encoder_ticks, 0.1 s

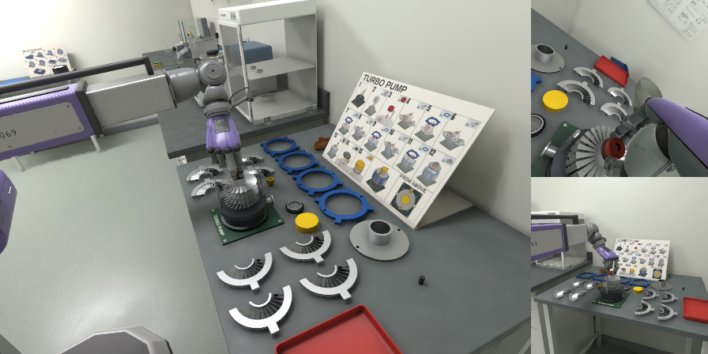R joints 8 91 140 -36 -99 101, 640 -192 151, 1 0 -100, -38 -93 0, 22, tips 14 28 122, 24 64 123, 7 65 122, -8 28 65, -17 31 57. Torso joints 689. Base. Camera 401 -760 516, 41 73 -54, 83 -54 -11
2137,3087,140,1638,920,3201,22,14,28,122,24,64,123,7,65,122,-8,28,65,-17,31,57,689,0,0,2048

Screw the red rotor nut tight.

2147,3085,185,1682,780,3396,23,14,27,122,24,65,123,7,66,122,-8,28,65,-17,31,57,689,0,0,2048
